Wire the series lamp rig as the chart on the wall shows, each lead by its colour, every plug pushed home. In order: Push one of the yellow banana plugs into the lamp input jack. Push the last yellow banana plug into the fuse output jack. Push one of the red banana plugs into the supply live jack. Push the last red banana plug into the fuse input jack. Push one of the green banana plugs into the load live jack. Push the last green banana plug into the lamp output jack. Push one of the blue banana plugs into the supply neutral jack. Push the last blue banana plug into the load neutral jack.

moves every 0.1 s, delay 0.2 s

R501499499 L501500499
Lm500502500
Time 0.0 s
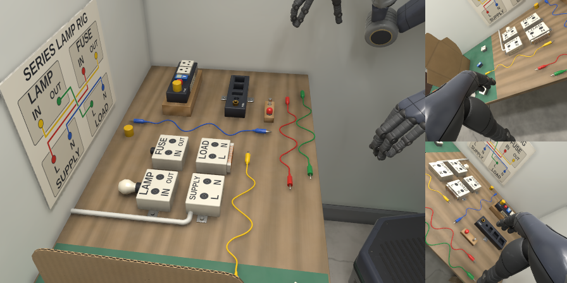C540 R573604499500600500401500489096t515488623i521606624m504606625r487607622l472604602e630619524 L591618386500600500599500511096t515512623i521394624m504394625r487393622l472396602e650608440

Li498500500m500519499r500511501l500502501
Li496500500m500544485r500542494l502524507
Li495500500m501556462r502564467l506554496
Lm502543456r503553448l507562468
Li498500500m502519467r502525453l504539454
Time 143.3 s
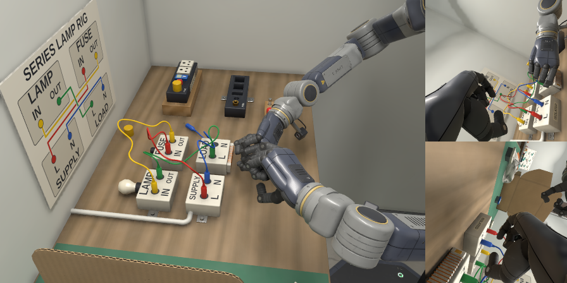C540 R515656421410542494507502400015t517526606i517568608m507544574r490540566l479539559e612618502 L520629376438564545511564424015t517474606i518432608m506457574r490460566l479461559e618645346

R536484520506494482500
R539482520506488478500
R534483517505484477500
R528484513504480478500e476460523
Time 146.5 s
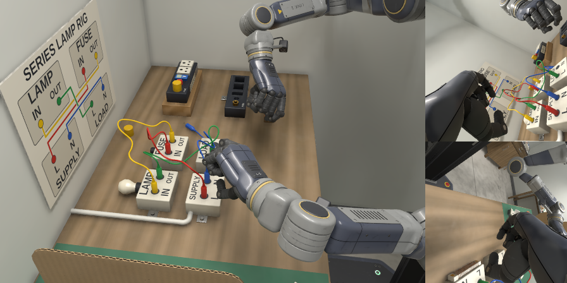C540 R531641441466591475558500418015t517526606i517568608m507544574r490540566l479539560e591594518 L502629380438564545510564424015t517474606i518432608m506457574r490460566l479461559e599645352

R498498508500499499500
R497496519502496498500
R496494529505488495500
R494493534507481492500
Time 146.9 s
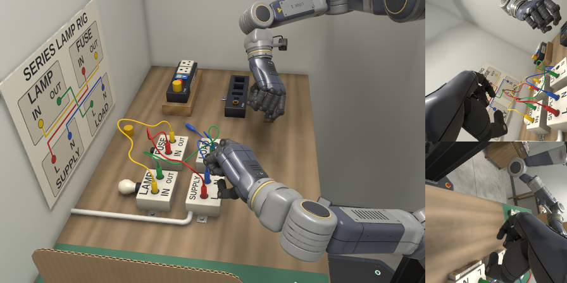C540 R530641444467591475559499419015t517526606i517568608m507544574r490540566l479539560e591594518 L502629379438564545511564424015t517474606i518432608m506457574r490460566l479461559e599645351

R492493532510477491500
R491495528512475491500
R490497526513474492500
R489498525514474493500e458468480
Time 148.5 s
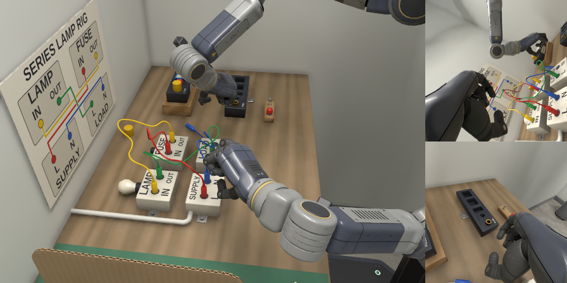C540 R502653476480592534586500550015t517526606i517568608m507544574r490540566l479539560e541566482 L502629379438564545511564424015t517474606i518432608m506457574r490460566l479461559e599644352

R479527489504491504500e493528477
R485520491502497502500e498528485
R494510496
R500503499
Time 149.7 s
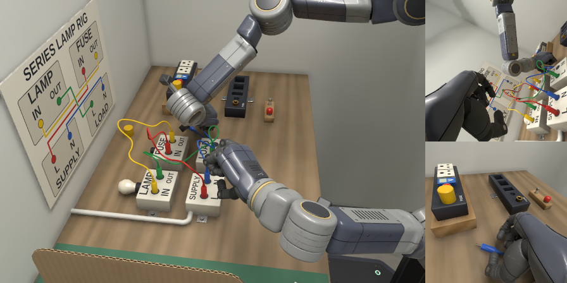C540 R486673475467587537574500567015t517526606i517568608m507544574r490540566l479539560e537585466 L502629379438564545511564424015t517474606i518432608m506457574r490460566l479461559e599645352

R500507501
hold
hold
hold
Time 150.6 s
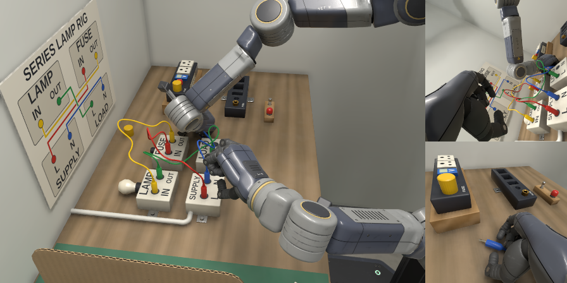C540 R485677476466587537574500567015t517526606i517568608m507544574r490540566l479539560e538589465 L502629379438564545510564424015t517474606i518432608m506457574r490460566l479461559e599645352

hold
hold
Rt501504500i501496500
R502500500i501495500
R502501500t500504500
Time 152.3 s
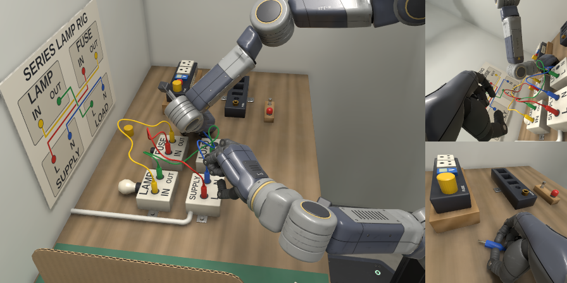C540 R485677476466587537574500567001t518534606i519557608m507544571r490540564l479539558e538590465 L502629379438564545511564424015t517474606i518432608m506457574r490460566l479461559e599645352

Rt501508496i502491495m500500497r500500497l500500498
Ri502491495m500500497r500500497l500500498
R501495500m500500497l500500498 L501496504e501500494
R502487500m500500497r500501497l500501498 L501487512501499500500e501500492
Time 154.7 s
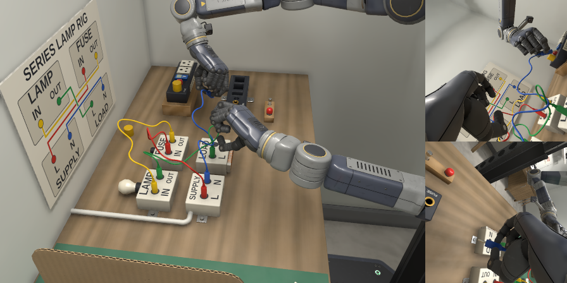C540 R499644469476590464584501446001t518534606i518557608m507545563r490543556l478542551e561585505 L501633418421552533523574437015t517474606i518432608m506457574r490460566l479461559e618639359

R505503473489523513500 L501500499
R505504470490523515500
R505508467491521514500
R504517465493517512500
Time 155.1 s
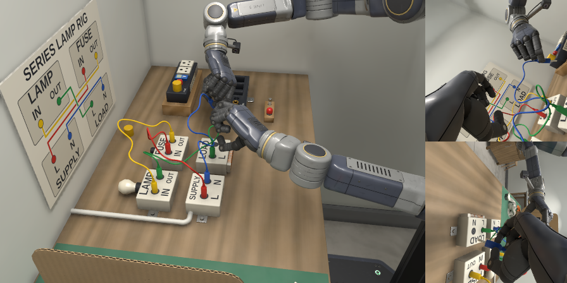C540 R500644456445575463556500417001t518534606i518557608m507545563r490543556l478542551e586601514 L501633418421552533523574437015t517474606i518432608m506457574r490460566l479461559e618639359

R503523471496512508500
R502523484499505504500
R501518495
R501510499t502519489i504481487
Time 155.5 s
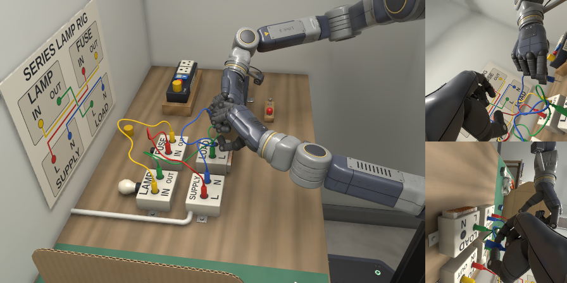C540 R500651444427562471536500407001t518534606i518557608m507545563r490543556l478542551e597613510 L501633418421552533523574437015t517474606i518432608m506457574r490460566l479461559e618639359

R501502499500500500500
R501499499
R501499499t502515492i503484490m500501499l500500499
Rt501511494i502488493r500501499
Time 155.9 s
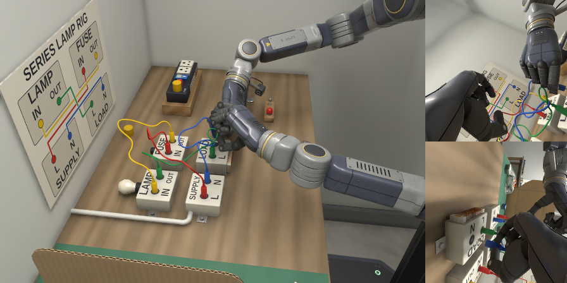C540 R500655444427562471536500407001t518534606i519557609m507545563r490543556l478542551e597614509 L501633418421552533523574437015t517474606i518432608m506457574r490460566l479461559e618639359

R500502499t501509496i502490495
R498506498i501490494
R497506498
R498503499
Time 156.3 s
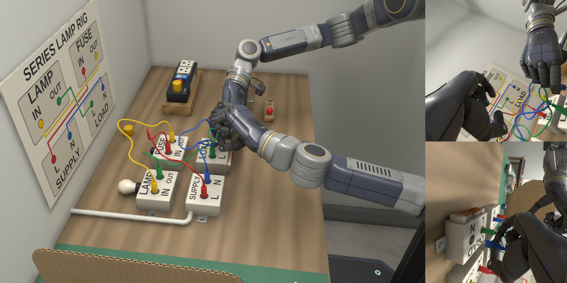C540 R500656444427562472536500407002t517534607i521557609m507546562r490544555l478542550e596615508 L501633418421552533523574437015t517474606i518432608m506457574r490460566l479461559e618639359

hold
Rt501510495i502489494r500499501
Rt501511495
Rt501511494
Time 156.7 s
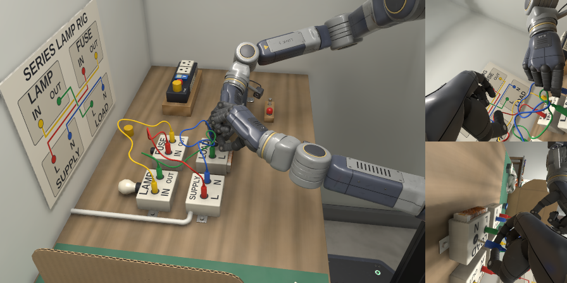C540 R499657444427562471536500407002t517534607i518556609m507546562r490544555l478542550e596615508 L501633418421552533523574437015t517474606i518432608m506457574r490460566l479461559e618639359

Ri502488493
Rt501512494
Ri501487492
Rt503513493
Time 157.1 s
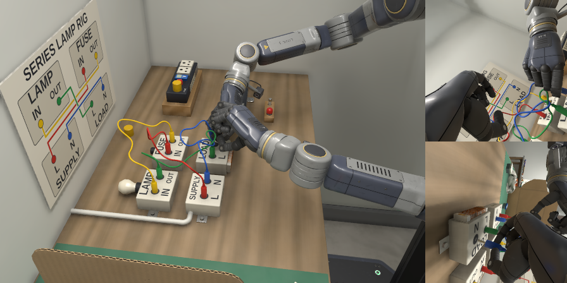C540 R499657444427562472536500407002t517534607i523556609m507546562r490543556l478542550e596615508 L501633418421552533523574437015t517474606i518432608m506457574r490460566l479461559e618639359

hold
hold
hold
hold
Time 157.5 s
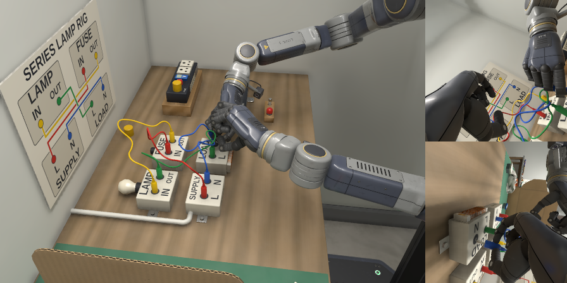C540 R499657444427562472536500407002t516534607i521556609m507546562r490543556l478542550e596615508 L501633418421552533523574437015t517474606i518432608m506457574r490460566l479461559e618639359

hold
hold
hold
R500499498
R499499497
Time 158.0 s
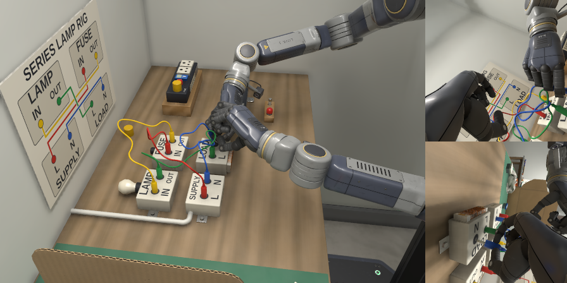C540 R499657444427562472536500407002t516534607i521556609m507546562r490543556l478542550e596615508 L501633418421552533523574437015t517474606i518432608m506457574r490460566l479461559e618639359

R499500496
R499501496
R500502497
R501502498
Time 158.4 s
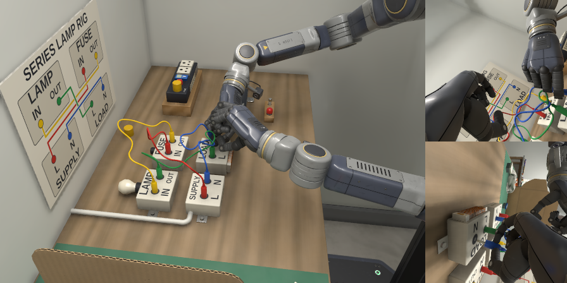C540 R498657443427562472536500407002t516534607i521556609m507546562r490543556l478542550e595615508 L501633418421552533523574437015t517474606i518432608m506457574r490460566l479461559e618639359

R501502499
R501502499
R501502499
R501502499
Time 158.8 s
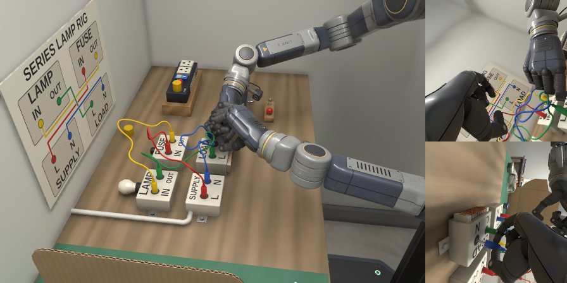C540 R498659443427562472536500407002t516534607i521556609m507546562r490543556l478542550e595616507 L501633418421552533523574437015t517474606i518432608m506457574r490460566l479461559e618639359

hold
R502500500
R503500500t503515492i501485490
R503500501t503517491i501483489
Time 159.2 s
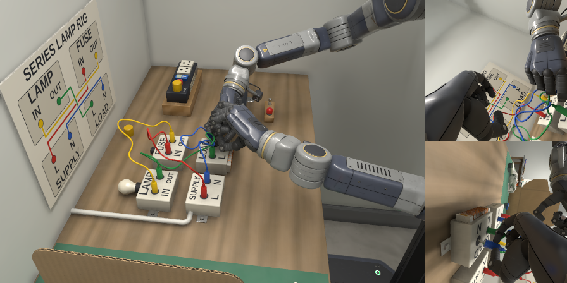C540 R498659443427562472536500407002t516534607i521556609m507546562r490543556l478542550e595616507 L501633418421552533523574437015t517474606i518432608m506457574r490460566l479461559e618639359

R504499501t503518489i502482487
R505499501t504520488i504480486
R505500501
R505500501t504518490i504482487
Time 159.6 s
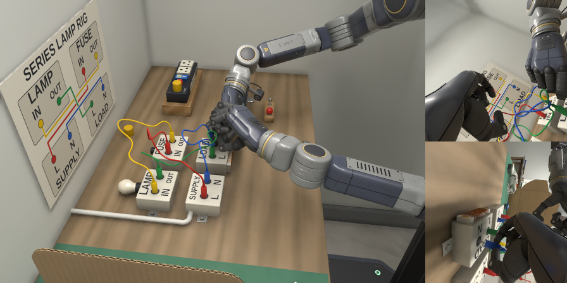C540 R500659444427562472536500407002t516534607i519557610m507546562r490543556l478542550e596616507 L501633418421552533523574437015t517474606i518432608m506457574r490460566l479461559e618639359

Rt504519489i505481486
Rt504520488i505480485
R501501500
hold
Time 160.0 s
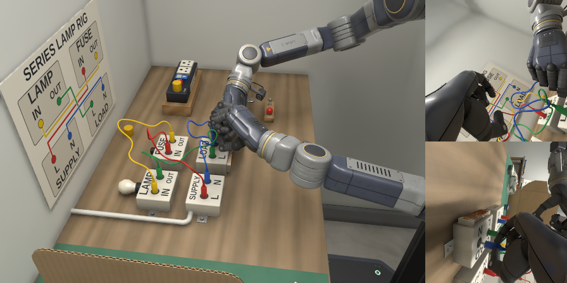C540 R501659444426562472536500407002t516534607i518556610m507546562r490543556l478542550e598616508 L501633418421552533523574437015t517474606i518432608m506457574r490460566l479461559e618639359

Rt504523485i505478482m500499501l501500501
R502503501t506528480i507474477
R503506501i507473476
R502508501
R501509501
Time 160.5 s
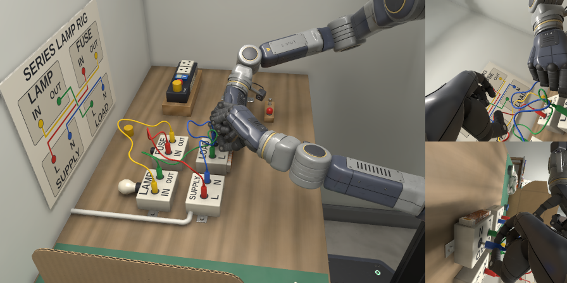C540 R501660444426561471536500407001t515534607i518557610m507545563r490543556l478542551e598616508 L501633418421552533523574437015t517474606i518432608m506457574r490460566l479461559e618639359

R501508501
R502510500
R501511500
R501511500
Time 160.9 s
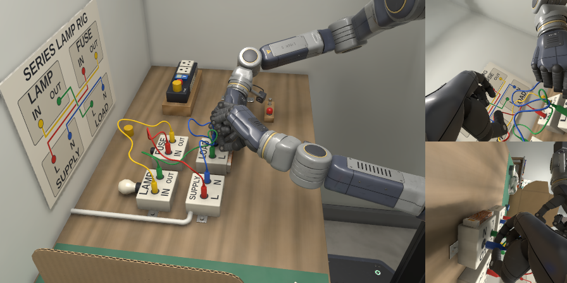C540 R501662445426561471536500407001t515535606i518557610m507545563r490543556l478542551e598617507 L502633418421552533523574437015t517474606i518432608m506457574r490460566l479461559e618639359

R501511500
R501512500
R501510499
R501511499
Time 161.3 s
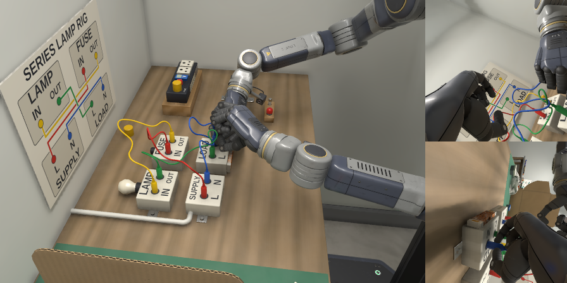C540 R501663445426561471536500407001t514535606i518557610m507545563r490543556l478542551e598618506 L502633418421552533523574437015t517474606i518432608m506457574r490460566l479461559e618639359

R501512499
R501513499
hold
hold
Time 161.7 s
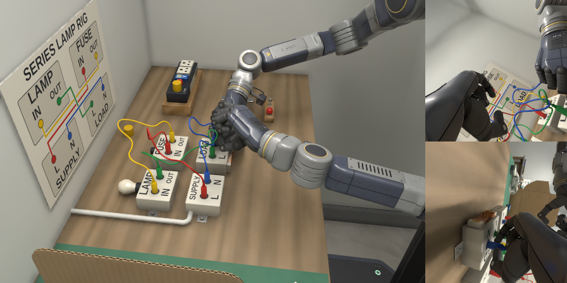C540 R501663445426561471536500407001t513535606i518558610m507545563r490543556l478542551e599618506 L502633418421552533522574437015t517474606i518432608m506457574r490460566l479461559e618639359

hold
hold
R501505499501500500500t506522486i505477483 L501495488
R501500499500500500500t502508496i502491495 L503490476499501499500
R500499499t500499500i500501500 L506485464498504497500
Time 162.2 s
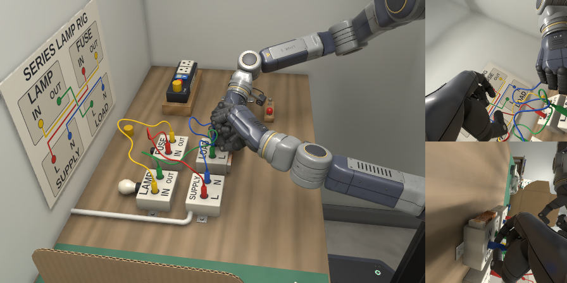C540 R501664445426561471536499407001t513535606i518558610m507545563r490543556l478542551e599618506 L502633418421552533522574437015t517474606i518432608m506457574r490460566l479461559e618639359

R500499499t500498500i500502500 L508481454497506496500
Rt499496500i499503500 L510478446496508495500e484506499
R501498499t499495501i499504500 L510477443495509494500e472511492
R506492502t501489501i498512498m500499505r500498503l500498504 L509479447495508495500
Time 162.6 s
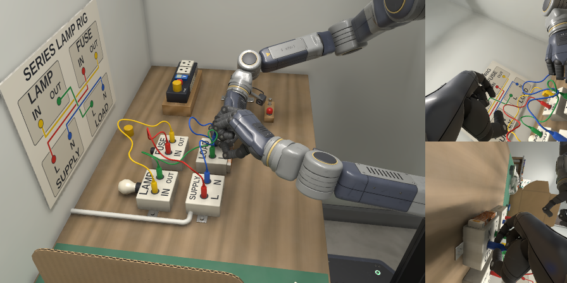C540 R501663445426561471536499407003t513534606i518559610m507545563r490543556l478542551e599618506 L504627403424555535522572434015t517474606i518432608m506457574r490460566l479461559e619639360

R514484505t503492501i499509498m500498507r500497504l500499503 L508482455496506496500
R525474508501501498500t504497500i500505499m500498507r500498506l501498506 L507486466497504497500
R535467512502503496500i500500499m500500506l501499504 L505490476
R546465517503505492500m500501504r500500503l500499504 L503495487
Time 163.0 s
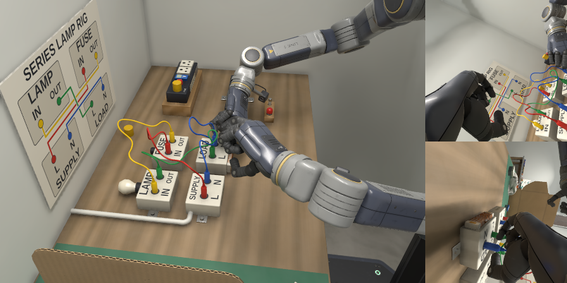C540 R504660446426561471536499407016t514525607i517569608m507543567r490541559l478540554e602617508 L508619382433563539519565427015t517474606i518432608m506457574r490460566l479461559e607643356

R553465518504507488500m500501503r500500502l500500502 L502498495500501500500
R552468517504507487500r500500502l500500502e541463513
R546472515503506488500r500500502 L500500499
R535478511502504492500r500500502
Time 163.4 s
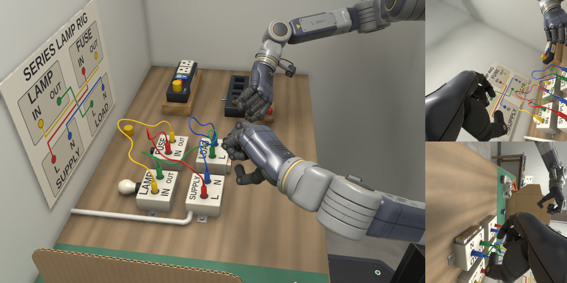C540 R523646453432570480529500404015t517526607i517569607m507543573r490540563l478539558e618604516 L509616375434564540518564425015t517474606i518432608m506457574r490460566l479461559e602644352

R524485508
R512492504500500499500
hold
hold
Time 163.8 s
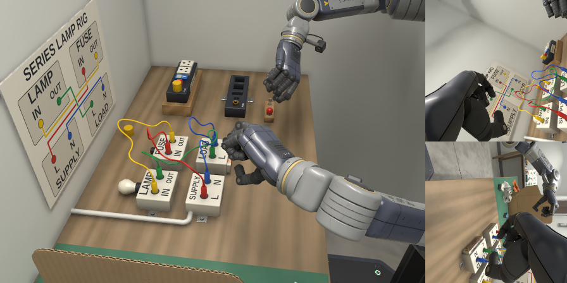C540 R539636459439578486522500403015t517526607i517569607m507543574r490540566l479539559e633593517 L509616375435564540518564425015t517474606i518432608m506457574r490460566l479461559e602644352

hold
L501500499
hold
hold
